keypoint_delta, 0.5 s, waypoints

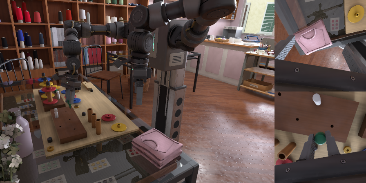R -356 435 950, -12 98 -16, -81 0 59, 24. L 14 284 696, 0 100 0, -7 0 100, 110. Base. Camera 548, 1 36 93, 100 -4 0

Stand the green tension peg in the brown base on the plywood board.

R502507380487500512524501479 L500500500500500500500500500 B500500500
